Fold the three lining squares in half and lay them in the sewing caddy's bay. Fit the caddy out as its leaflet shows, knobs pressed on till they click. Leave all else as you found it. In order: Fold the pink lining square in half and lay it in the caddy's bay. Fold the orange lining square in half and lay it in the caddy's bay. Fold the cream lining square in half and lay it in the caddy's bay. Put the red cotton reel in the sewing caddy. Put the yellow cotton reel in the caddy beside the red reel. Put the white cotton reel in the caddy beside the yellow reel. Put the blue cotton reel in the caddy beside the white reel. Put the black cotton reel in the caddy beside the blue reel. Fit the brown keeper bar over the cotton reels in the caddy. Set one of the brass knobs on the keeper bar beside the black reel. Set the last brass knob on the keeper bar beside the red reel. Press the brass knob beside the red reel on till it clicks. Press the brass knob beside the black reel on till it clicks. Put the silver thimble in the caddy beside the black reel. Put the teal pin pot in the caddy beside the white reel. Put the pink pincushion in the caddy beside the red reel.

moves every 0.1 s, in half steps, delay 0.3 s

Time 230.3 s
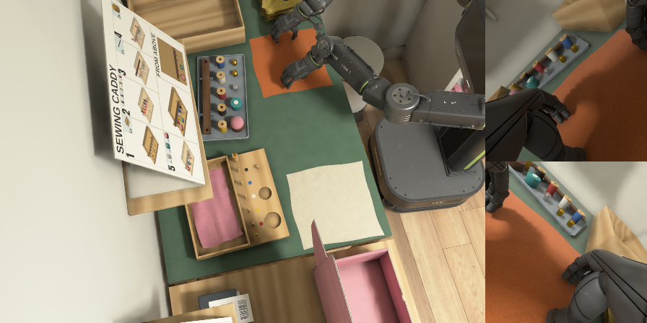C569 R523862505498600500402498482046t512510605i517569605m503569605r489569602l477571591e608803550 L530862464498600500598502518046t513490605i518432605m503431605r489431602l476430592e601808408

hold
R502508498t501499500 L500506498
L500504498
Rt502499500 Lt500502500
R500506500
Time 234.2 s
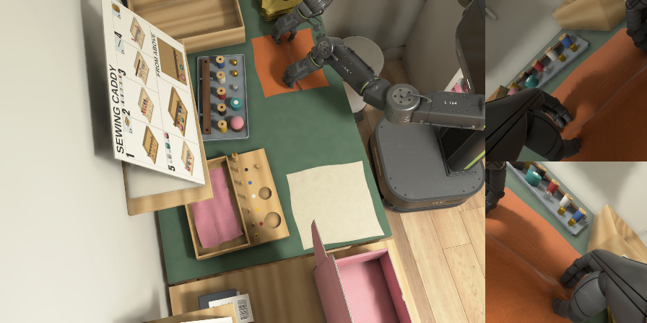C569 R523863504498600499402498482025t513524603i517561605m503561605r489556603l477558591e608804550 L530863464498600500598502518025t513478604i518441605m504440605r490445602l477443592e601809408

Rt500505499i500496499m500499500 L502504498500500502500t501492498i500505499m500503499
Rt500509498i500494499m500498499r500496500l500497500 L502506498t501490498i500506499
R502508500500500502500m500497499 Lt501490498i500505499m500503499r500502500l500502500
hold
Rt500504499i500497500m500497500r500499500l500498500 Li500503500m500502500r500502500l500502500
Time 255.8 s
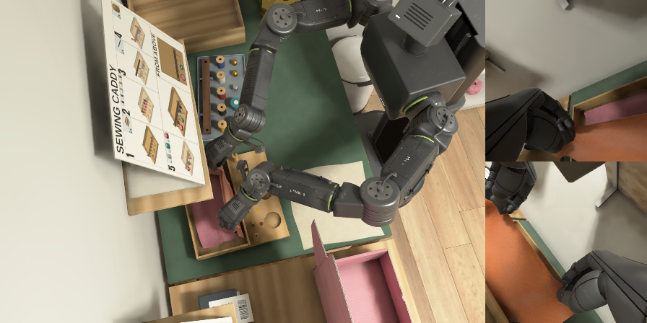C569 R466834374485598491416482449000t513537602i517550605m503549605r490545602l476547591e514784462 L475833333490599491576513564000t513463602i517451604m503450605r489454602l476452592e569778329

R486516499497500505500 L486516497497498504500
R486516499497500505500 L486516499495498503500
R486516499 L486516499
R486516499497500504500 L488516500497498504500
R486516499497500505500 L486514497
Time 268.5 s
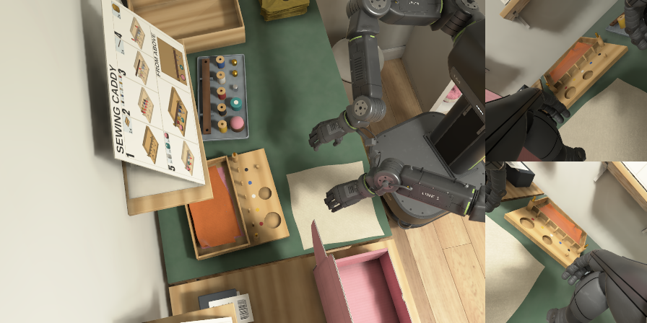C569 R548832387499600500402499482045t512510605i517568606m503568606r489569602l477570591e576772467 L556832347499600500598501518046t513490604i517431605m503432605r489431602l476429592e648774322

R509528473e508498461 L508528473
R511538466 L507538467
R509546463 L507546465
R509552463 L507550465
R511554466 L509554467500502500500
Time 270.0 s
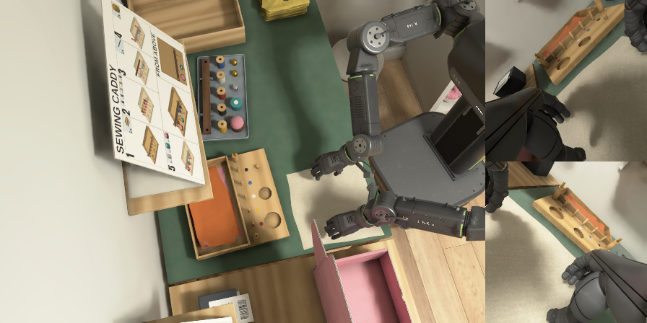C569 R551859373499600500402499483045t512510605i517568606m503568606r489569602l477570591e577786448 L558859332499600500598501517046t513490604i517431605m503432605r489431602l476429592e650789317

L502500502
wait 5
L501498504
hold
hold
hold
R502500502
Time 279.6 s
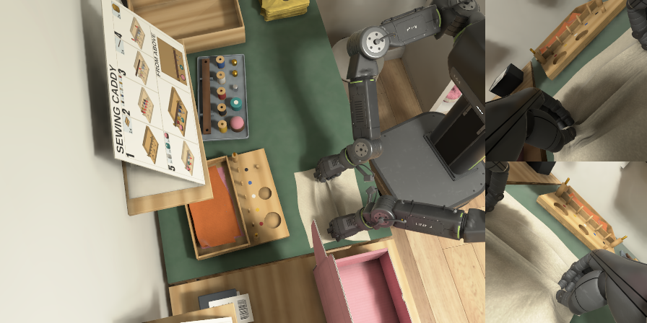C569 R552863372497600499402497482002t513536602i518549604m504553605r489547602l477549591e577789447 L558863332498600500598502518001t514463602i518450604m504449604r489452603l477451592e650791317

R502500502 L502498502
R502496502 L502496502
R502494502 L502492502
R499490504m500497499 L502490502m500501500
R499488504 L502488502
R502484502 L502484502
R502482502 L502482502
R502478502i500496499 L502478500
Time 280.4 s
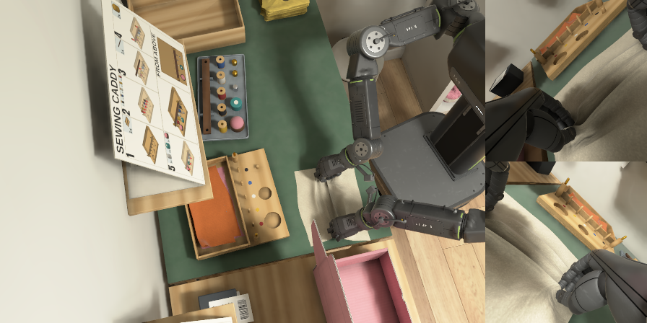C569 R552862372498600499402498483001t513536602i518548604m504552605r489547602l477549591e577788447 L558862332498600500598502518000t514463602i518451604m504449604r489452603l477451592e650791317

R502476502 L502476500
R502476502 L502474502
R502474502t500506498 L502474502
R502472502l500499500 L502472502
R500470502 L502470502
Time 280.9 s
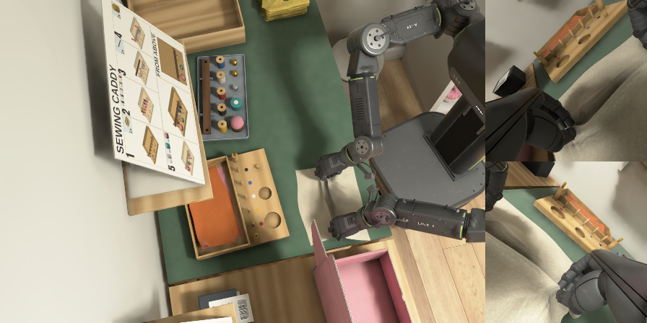C569 R552858372498600499402497483001t514536602i518548604m504551604r489547602l477549591e577786448 L558858332498600500598502518000t514463602i518451604m504450604r489452603l477451592e651789317

R500470502r500499500 L502468502
R502470502 L502468502
R502470502 L502470502
R502472502 L502474502e499482504
L502482502e497488504
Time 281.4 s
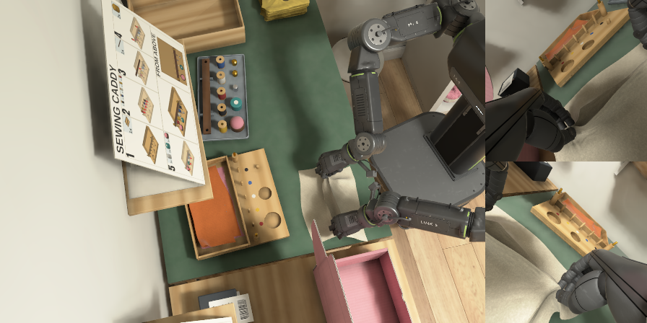C569 R552853372498600499402498483001t513536603i518548605m504551604r489546602l477548591e577783449 L559852332498600500598502518000t514463602i518451604m504450604r489452603l477451592e652786316

R502490502
hold
hold
hold
R502494502 L502492502
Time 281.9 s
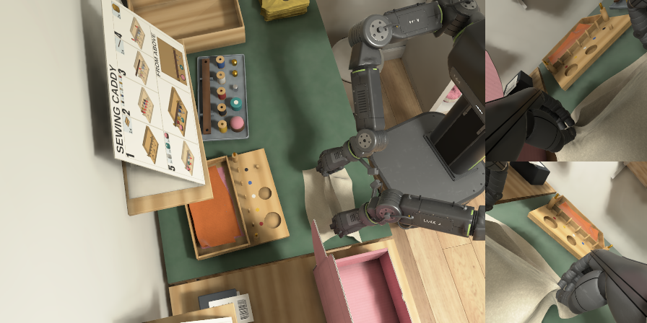C569 R552849372498600499402497483001t513536603i518548605m504551604r489546602l477548591e577781450 L559849332498600500598502518000t514463602i518451604m504450604r489452603l477451592e653784317

R501486504 L502486502
R501478504500498500500 L501476504
R501468504 L501468504
R501460504 L501460504498498502500
R501454504 L503454505
R501450504502498500500 L503450505
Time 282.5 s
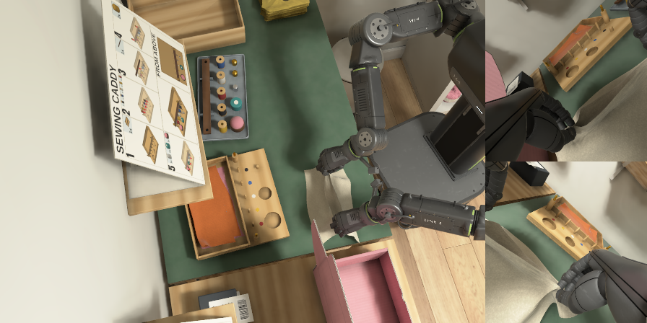C569 R552846373498600499402498482001t513536603i518548605m504551604r489546602l477548591e577779450 L558846332498600500598502517000t514463602i518451604m504450604r489452603l477451592e653783317

R501450504 L505448505500498500500
R501450506e511464504 L505450505
R501450506500496500500e513458505 L505450507500496500500
R501450506500492500500e512460511 L505450507500492500500
R503452507500488500500 L507452507498488500500
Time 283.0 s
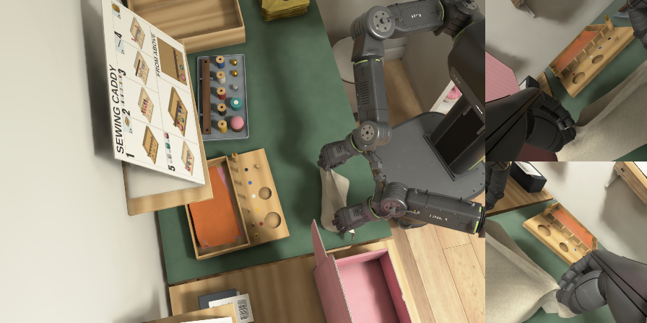C569 R552836373497600500402498481001t513536603i518548605m504551604r489546602l477548591e579774452 L559836332498600499598502519000t514463602i518451604m504450604r489452603l477451592e655779317

R502452509500486500500 L508452510498486500500e502470511
R502452509498486500500 L510452512498486500500
R502452511500486502500 L514452513500486500500
R502452511500486502500 L516452513500486502500
R504454511500484500500 L520452514500484502500
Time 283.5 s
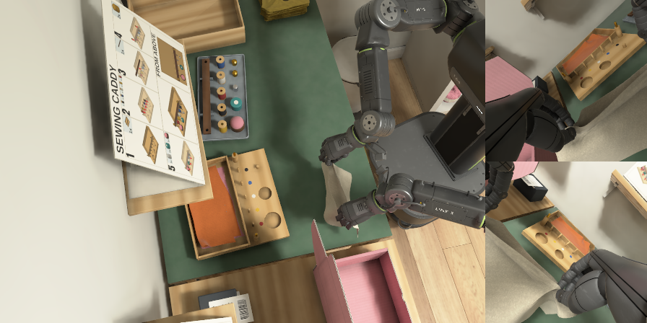C569 R552826374498600500404498473001t513536603i518548605m504551604r489546602l477548591e580767456 L560826334498600499596502526000t514463602i518451604m504450604r489452603l477451592e656773318

R504454511500484500500 L521454517500484502500
R502454513500484500500 L521454518500484500500
R504456513498484500500 L523456519500486500500
R502460513498486500500 L523458517500486500500
R504464511500488500500 L521464517500488500500e506474509
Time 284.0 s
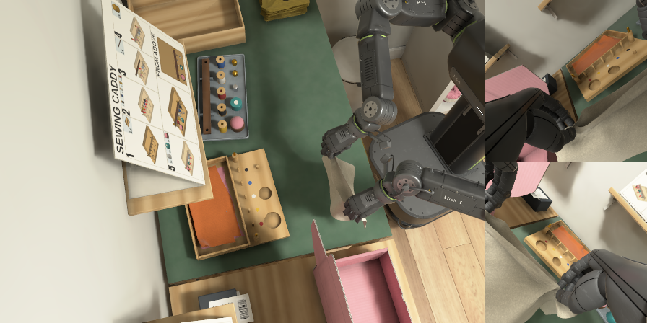C569 R552817376497600500407497463001t513536603i518548605m504551604r489546602l477548591e581763461 L564817336497600498593503537000t514463602i518451604m504450604r489452603l477451592e658768319

R502470509500492500500 L518470514498490500500
R503478507500494500500 L512478511
L509486508500496500500
hold
R502498502
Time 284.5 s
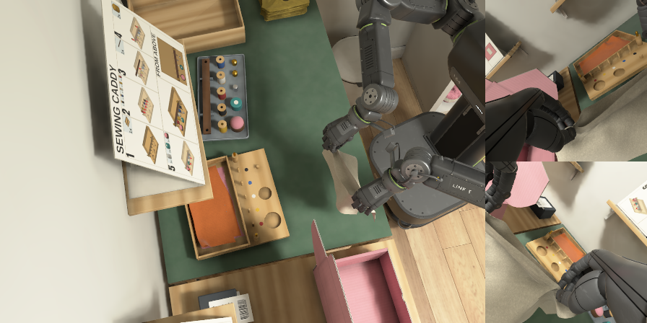C569 R552810378497600499410497456001t513536603i518548605m504551604r489546602l477548591e581761465 L567810339497600498590504544000t514463602i518451604m504450604r489452603l477451592e660763320

hold
hold
hold
hold
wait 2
B504498499
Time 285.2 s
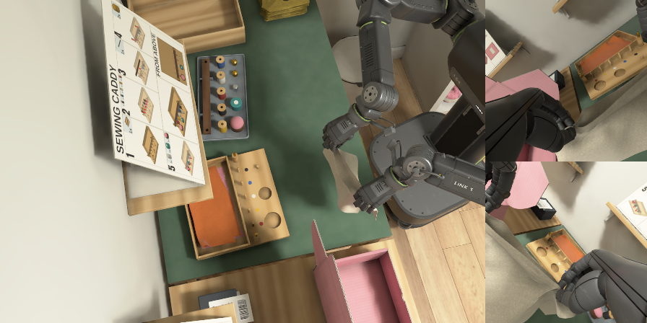C569 R552809378497600499411497455001t513536603i518548605m504551604r489546602l477548591e581761465 L568809339497600498589504545000t514463602i518451604m504450604r489452603l477451592e660763320

B512494496
B522489493
B531485490
B538482488
B544479486
L504498501 B549476485
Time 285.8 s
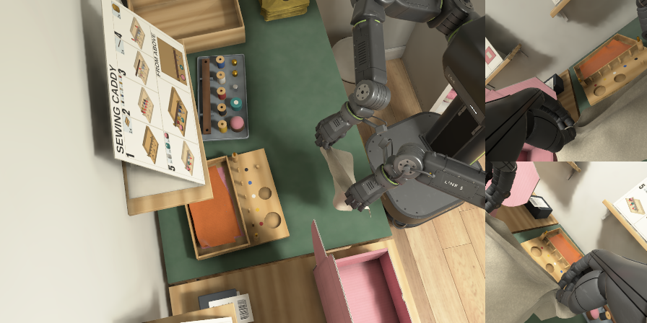C569 R542809380497600499410497457001t513536603i518548605m504551604r489546602l477548591e572761467 L557809342497600498590504543000t514463602i518451604m504450604r489452603l477451592e648763321

B551474484
B552474483
L501498504 B551475483
B549476484
B544478486
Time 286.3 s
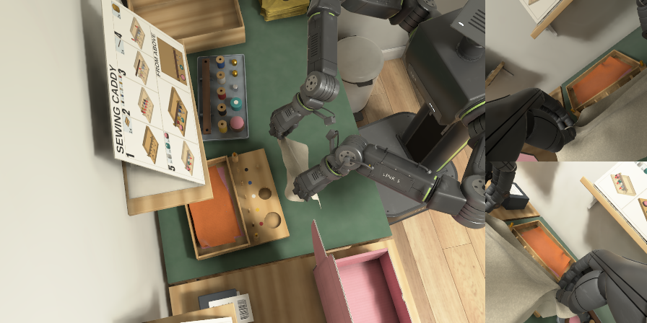C569 R509809390497600499408497462001t513536603i518548605m504551604r489546602l477548591e544761475 L521809351497600498592503538000t514463602i518451604m504450604r489452603l477451592e612763325

B538481488
B531484490
B524488492
B515493495
hold
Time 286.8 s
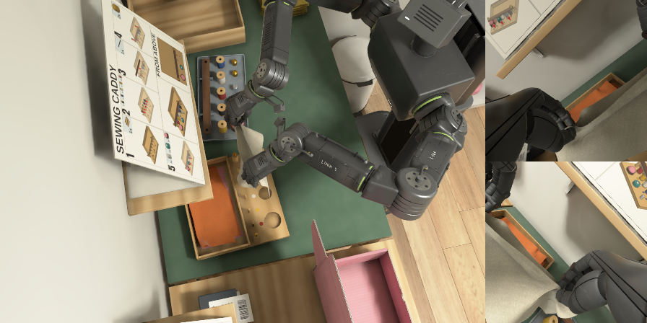C569 R481809400497600499406497467001t513536603i518548605m504551604r489546602l477548591e521761484 L491809360497600498594503533000t514463602i518451604m504450604r489452603l477451592e581763329

hold
hold
hold
hold
hold
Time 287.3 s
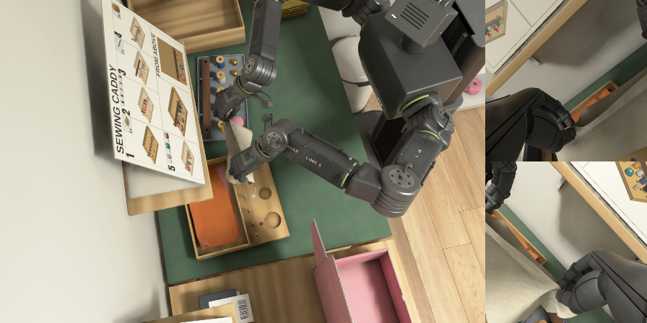C569 R478809402497600499405497468001t513536603i518548605m504551604r489546602l477548591e517761485 L488809362496600499595504532000t514463602i518451604m504450604r489452603l477451592e576763330

hold
R505498503500498502500
hold
R502498502
hold
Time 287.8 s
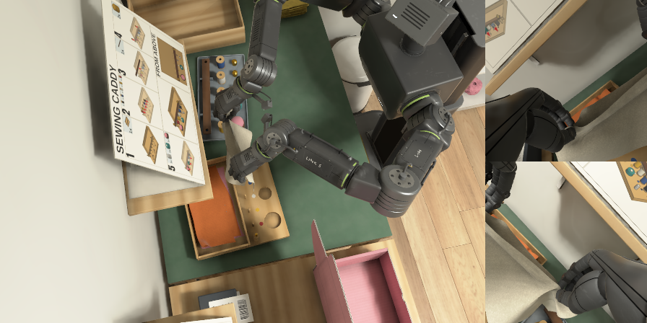C569 R477809402497600499405497468001t513536603i518548605m504551604r489546602l477548591e517761485 L487809362497600499595504532000t514463602i518451604m504450604r489452603l477451592e576763330

hold
hold
hold
hold
hold
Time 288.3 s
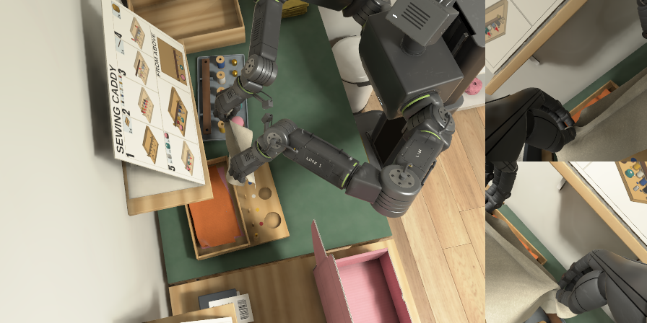C569 R477809402496600499406496467001t513536603i518548605m504551604r489546602l477548591e517761485 L487809362497600499595504532000t514463602i518451604m504450604r489452603l477451592e576763330

hold
hold
hold
hold
hold
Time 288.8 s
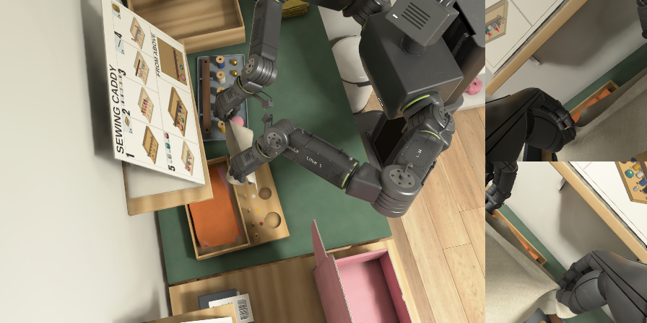C569 R477809402496600499406496467001t513536603i518548605m504551604r489546602l477548591e517761485 L487809362497600499595504532000t514463602i518451604m504450604r489452603l477451592e576763330

hold
hold
hold
hold
hold
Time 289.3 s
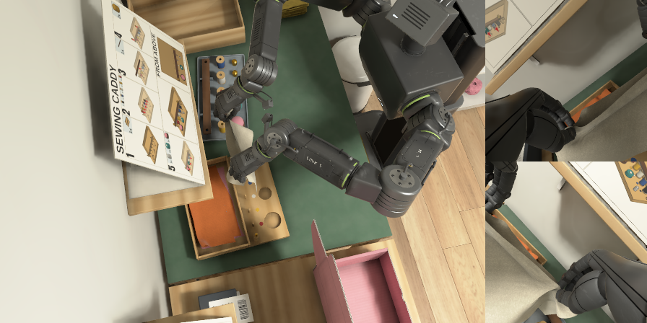C569 R477809402496600499406496467001t513536603i518548605m504551604r489546602l477548591e517761485 L487809362497600499595504532000t514463602i518451604m504450604r489452603l477451592e576763330

R502498498 L502498498
R502498492 L502498492500498500500
R503500486500498500500 L503498486500496500500
R504500480 L502500480500494500500
R503502474500496502500 L501502474500494502500
R502502470500496502500 L502502468500492502500
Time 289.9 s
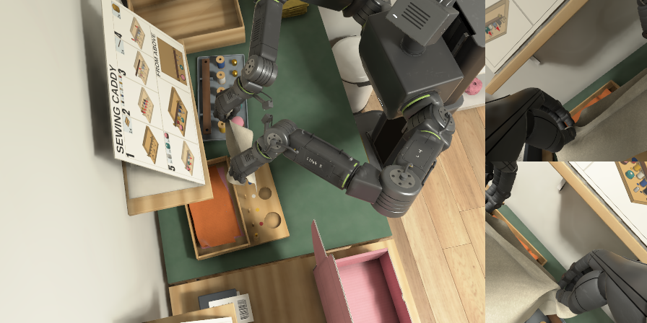C569 R477809401496600499406496467001t513536603i518548605m504551604r489546602l477548591e517761484 L487809361497600499594503533000t514463602i518451604m504450604r489452603l477451592e576763330

R500502467498494502500 L501502465500492502500
R501502465 L500504467500492500500
R500504467498496502500 L498504469498492500500
R500506469500496502500 L498506469498492500500
R498506471500496502500 L498506469498490502500
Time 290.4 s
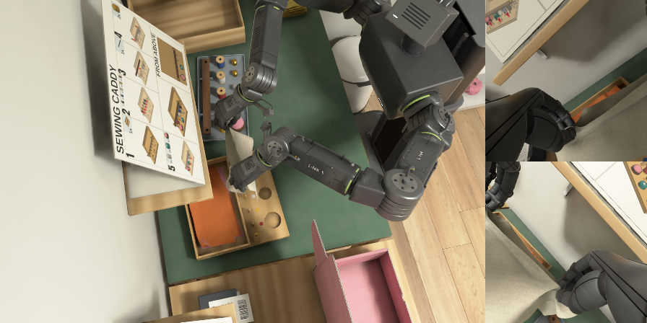C569 R477810394496600499407496464001t513536603i518548605m504551604r489546602l477548591e517762479 L487810354496600499592504538000t514463602i518451604m504450604r489452603l477451592e578765328

R498506471500494500500 L498506471500490502500
R495506473 L498506471500492502500
R495508473500496502500 L495506473500492502500
R495508474498496502500 L495508473500492502500
R495508474498494502500 L493508474498492502500e493502503
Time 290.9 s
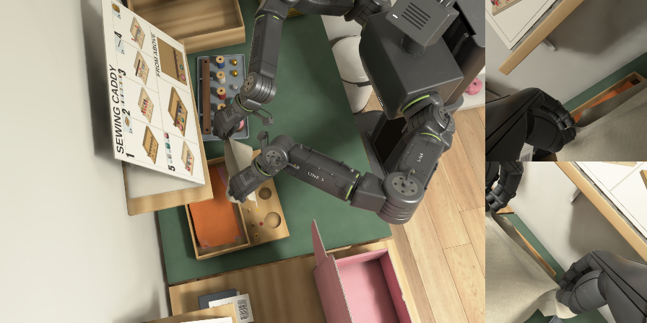C569 R476811388496600498408495461001t513536603i518548605m504551604r489546602l477548591e517764472 L486811347496600498590505544000t514463602i518451604m504450604r489452603l477451592e578766327

R493510474498494502500 L493510474498490502500e491502504
R491512474499494504500 L491512474498490502500e491504504
R489516473499494504500 L489516473500492502500e487508504
R489518473497494504500 L487518473500492502500
R489520475497494504500 L489520475500492502500
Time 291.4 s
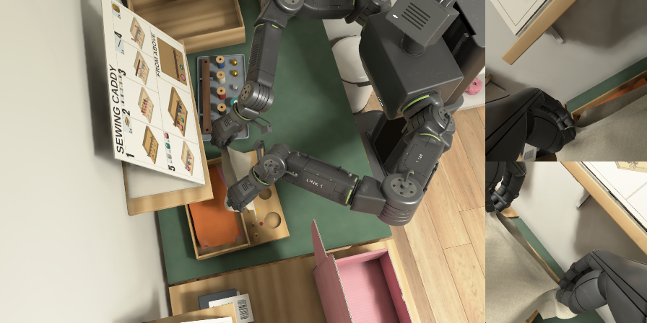C569 R474813382495600498410494458001t513536603i518548605m504551604r489546602l477548591e517767467 L484814341495600497587506550000t514463602i518451604m504450604r489452603l477451592e578767327

R489522482497494504500 L489520482498490502500
R493524486 L493522486498492502500
R493524493498496502500 L495524493498492500500
R497524495498496502500 L497524495500494500500
R498524498500496502500 L498522498
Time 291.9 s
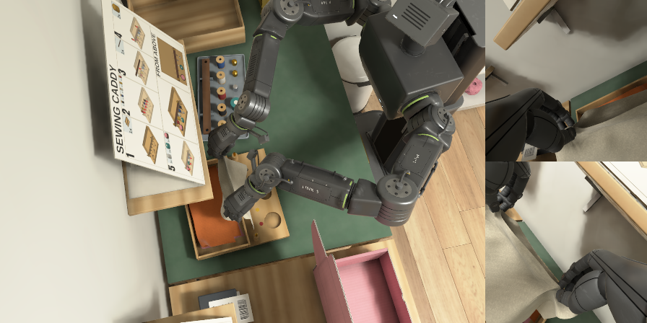C569 R472818376493600496412492454001t513536603i518548605m504551604r489546602l477548591e517771462 L481818336494600496583507555000t514463602i518451604m504450604r489452603l477451592e576769327

R500520500 L500518500
R502514502500498500500 L502514502500498500500
R502508502 L502508502
hold
hold
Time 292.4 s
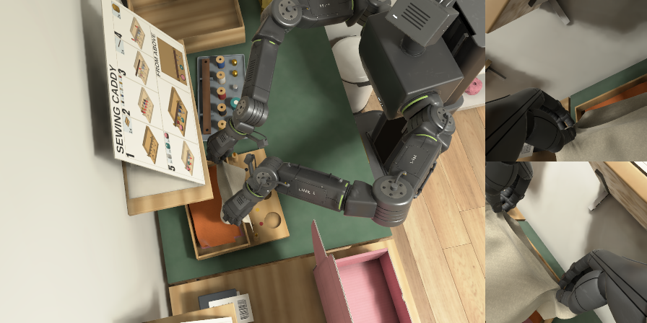C569 R471823375492600496413491452001t513536603i518548605m504551604r489546602l477548591e516774462 L481823335494600496582507557000t514463602i518451604m504450604r489452603l477451592e575771327

hold
L502498502
hold
R501498504
R501498506
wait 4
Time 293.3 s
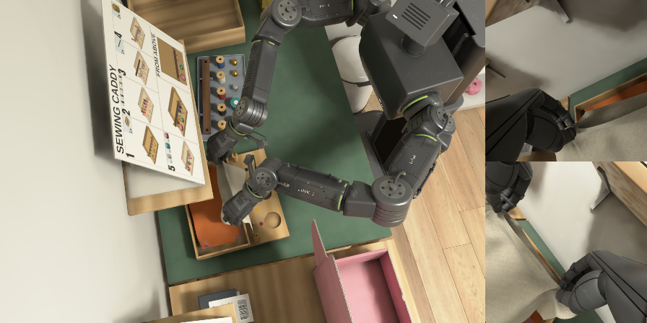C569 R471823375492600496413491452001t513536603i518548605m504551604r489546602l477548591e516774462 L481823335495600496582507557000t514463602i518451604m504450604r489452603l477451592e575771327

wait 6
R504500503 L502500502
R504504503 L502504502
R505508503 L504508503500498502500
R505512503 L504512503
R504516503500500502500 L504514503500496502500
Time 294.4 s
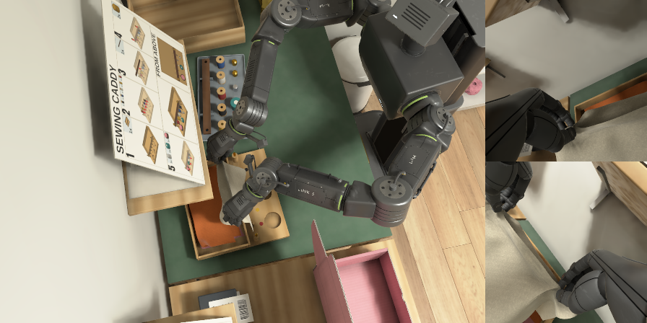C569 R471823375492600496413491452001t513536603i518548605m504551604r489546602l477548591e516774462 L481824335495600496582507557000t514463602i518451604m504450604r489452603l477451592e575771327

R504518503 L504518503
R504520503 L504520503498496502500
R504520503 L504520503
R502520502498500502500 L502520502498496502500
R502520502 L502520502497496504500
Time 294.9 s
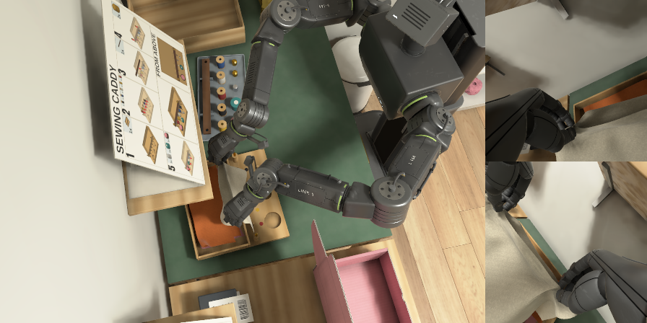C569 R471827375492600496413491452001t513536603i518548605m504551604r489546602l477548591e515775462 L481827335494600496580508559000t514463602i518451604m504450604r489452603l477451592e574773326

R498520502497500504500 L500520502
R496520501497500504500 L496518501497496504500
R492516500497500505500 L492516500
R490514498 L488514500498496502500
R486512497497500505500 L484510497e481504513
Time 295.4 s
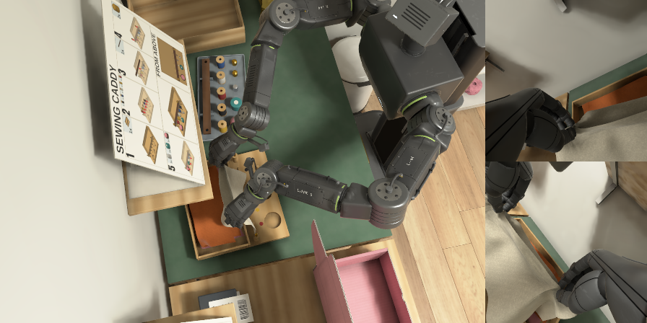C569 R471831375490599495413489452001t513536603i518548605m504551604r489546602l477548591e515777462 L481831335492600494579510561000t514463602i518451604m504450604r489452603l477451592e573775326

R484510497 L482510496497498504500e481504513
R482510496497500504500 L482510496
R484510497497500505500 L484510497497498504500
R484512499 L484510497
R486512499497500505500 L484510497497498504500
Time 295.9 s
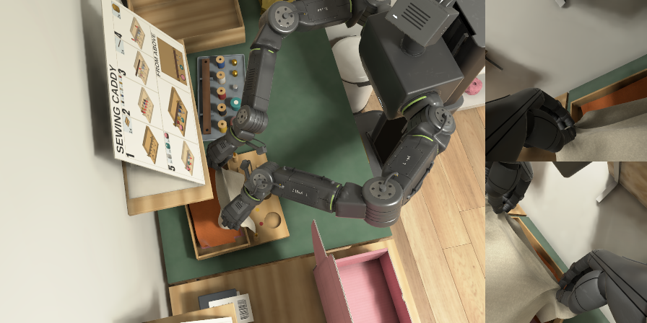C569 R468834374487599493414486452001t513536603i518548605m504551604r489546602l477548591e514780461 L477834334491599492577512562000t514463602i518451604m504450604r489452603l477451592e570776328

R484512499 L486512497
R484512499497500505500 L486512499497498504500
R486512497 L486512499
R486512499497500505500 L484512499497498504500
R486512499 L484512497
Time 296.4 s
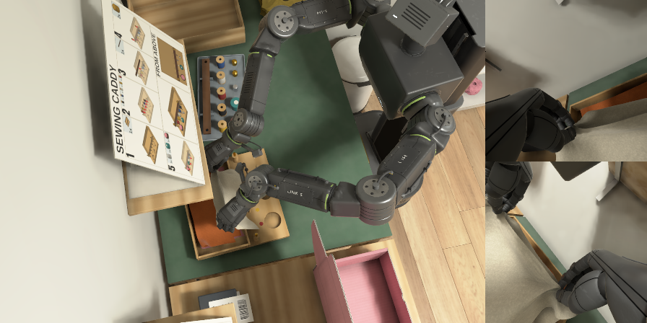C569 R464837373484598491414482452001t513536603i518548605m504551604r489546602l477548591e514783459 L474837333489599491576514563000t514463602i518451604m504450604r489452603l477451592e567778330

R486514499497500505500 L486512497497500504500
R486514497 L486512499497500504500
R486514497497500505500 L486512499497500504500
R486512499497500505500 L486514499497500504500
R486512499497500505500 L486514497497502504500
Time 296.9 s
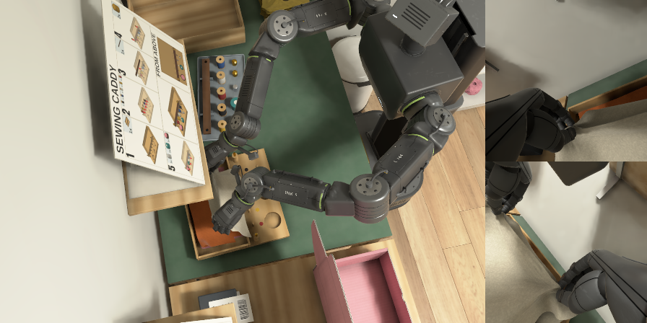C569 R461840372481598490415479453001t513536603i518548605m504551604r489546602l477548591e514785458 L470840332487599489576516563000t514463602i518451604m504450604r489452603l477451592e565780331

R486512499497500505500 L486512497497502504500
R486514499497500505500 L486512497497502504500
R486514499e500532492 L486512499497500504500
R486514499497500505500e499536496 L486512499497500504500
R486512499497500505500e500532492 L486512499495500505500
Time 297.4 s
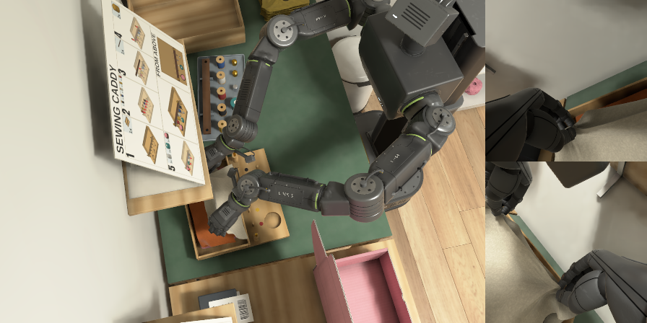C569 R457843371478597488415475453001t513536603i518548605m504551604r489546602l477548591e515788457 L467843331485598488576519563000t514463602i518451604m504450604r489452603l477451592e562783333

R486512499497500505500e501532494 L486512497
R488510498497500505500e502532492 L486512497497504504500
R488512498494500507500e501530494 L486510497497504504500
R488512500494500507500e501528494 L486510499497504504500
R488512500494500507500e503530495 L486510499497504505500e487512512
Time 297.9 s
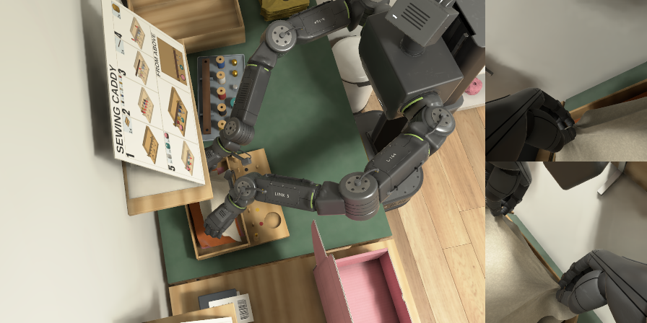C569 R454846370475596486417471453001t513536603i518548605m504551604r489546602l477548591e514795456 L463846330483597486575523562000t514463602i518451604m504450604r489452603l477451592e560785335

R486510499496500507500e504532491 L486512499497506505500
R486510499496500507500e504532489 L486510497
R488510500496500507500e506530493 L486510497497504504500
R488510500494500507500e505532495 L486510497495504503500
R488508500494500507500 L488508500495504503500e491528506
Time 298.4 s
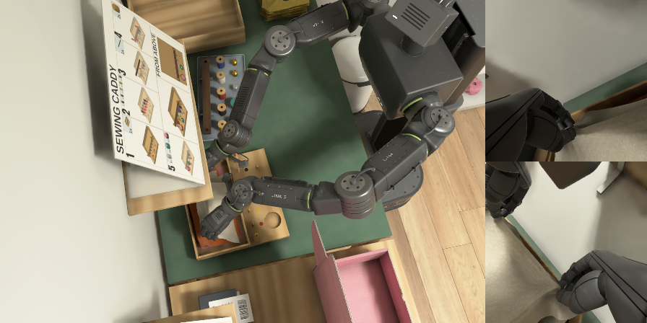C569 R451849369470594483418466454001t513536603i518548605m504551604r489546602l477548591e515800455 L460849329479597485577526559000t514463602i518451604m504450604r489452603l477451592e558788336

R490508500496500507500 L490506500497504504500e493528503
R492504500e508520491 L492504498
R496504501499500504500e506522491 L496504499499502504500
hold
L500500502
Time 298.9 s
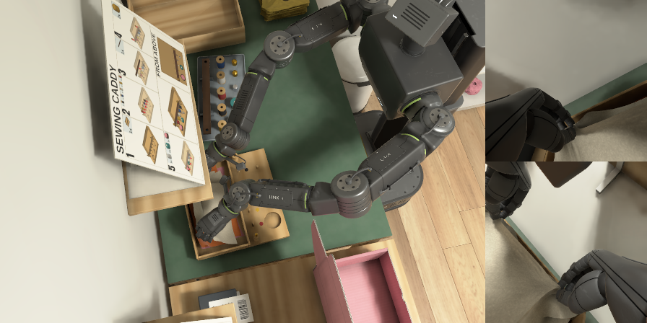C569 R448851369466592481420461455001t513536603i518548605m504551604r489546602l477548591e515804454 L457851328477596483578528556000t514463602i518451604m504450604r489452603l477451592e557791337

hold
hold
hold
R501500504498500500500 L502500502
R501502504498500502500 L502502502498502500500
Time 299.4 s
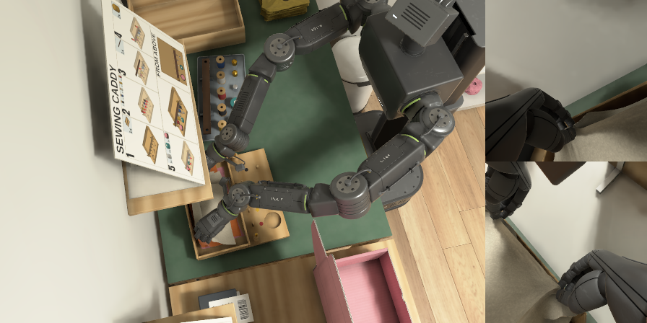C569 R447851368464591481420460455001t513536603i518548605m504551604r489546602l477548591e516806454 L456852328475595483578530555000t514463602i518451604m504450604r489452603l477451592e557792337

R499504504e504518499 L502504502
R499506504498500502500e504522499 L502506502
R499506504498500502500 L502506502
R499504506 L500504502498500502500
Rt500500499i499500499m500501500r500504500l500503501 Lt500501500i499500500m500498500r500497500l500497500
Rt499490501i500506500m500505500r500510500l499509501 Lt499511502i500494501m500494501r500492500l500492500
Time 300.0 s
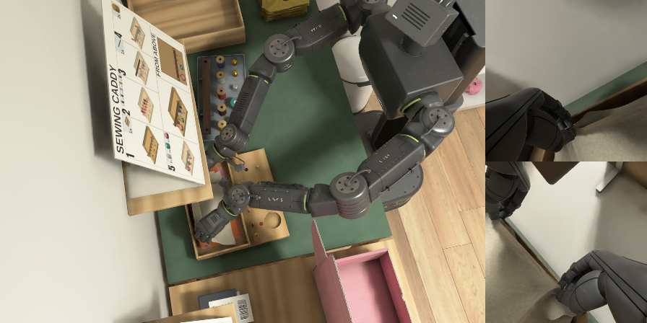C569 R446853368464591479421458456001t513536603i518548605m504551604r489546602l477548591e516809454 L456853328476595483578530555000t514463602i518451604m504450604r489452603l477451592e557793337

R502498502t499484502i500511501m500508501l500511500 Lt499517502i500490501m499491501r500490500l500490500
Rt499484502i500511501r500511500 Lt499516502r500490500l500491500
Rt500490501l501507499 Ll500494500
Rr500504500
hold
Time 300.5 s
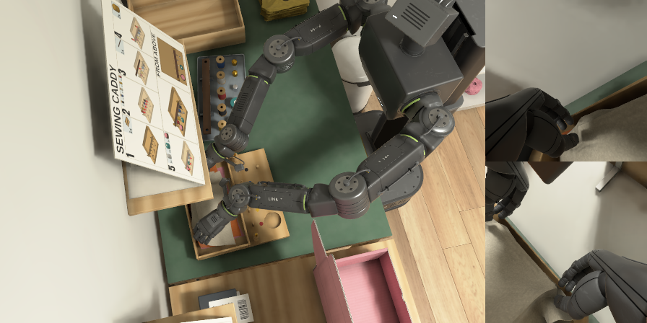C569 R446853369464591479421458456021t512524604i518557605m504558605r489556602l476558592e516809454 L456853328475595482578531554022t513477604i518442605m503442605r489443603l477442592e556794337

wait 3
R503492505 L503492505500498500500
R503484505 L503484505500496498500
R503472505 L505472505502492498500
R505462505500502498500 L507462506502490498500
R511456506503502495500 L511456506503490496500
